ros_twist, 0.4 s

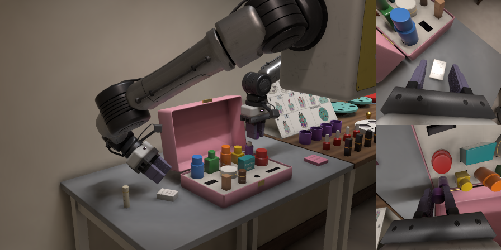R 400 -140 131, 0 -1 -100, 5 100 -1, 25. L 441 227 76, -65 -45 -62, -57 82 0, 49. Base. Camera -498 897 580, 74 -61 -29, -64 -77 -1

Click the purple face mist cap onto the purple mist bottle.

right_twist: {linear: {x: 0.026, y: 0.018, z: -0.023}, angular: {x: 0.00, y: 0.00, z: 0.07}}
right_gripper: {position: 0.000}
left_twist: {linear: {x: 0.005, y: 0.015, z: -0.044}, angular: {x: -0.02, y: 0.03, z: -0.14}}
left_gripper: {position: 0.056}
cmd_vel: {linear: {x: 0.000, y: 0.000}, angular: {z: 0.000}}
